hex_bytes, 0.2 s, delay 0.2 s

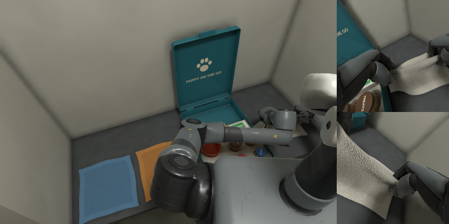R 560 898 656, 0 100 1, -19 -1 98, 1, tips 17 41 122, 25 59 124, 6 58 123, -14 42 57. L 402 836 608, 24 97 8, 28 1 -96, 0, tips 18 -43 121, 25 -62 124, 6 -58 123, -14 -42 56. Base. Camera 930, -7 76 64, 100 9 0

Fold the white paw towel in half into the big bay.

7F77FC79380181A7EDFFF8008008008008008008008008008008008007FE7FF7F37FE7D5800FFF800800800800800800800800800800800800800800800
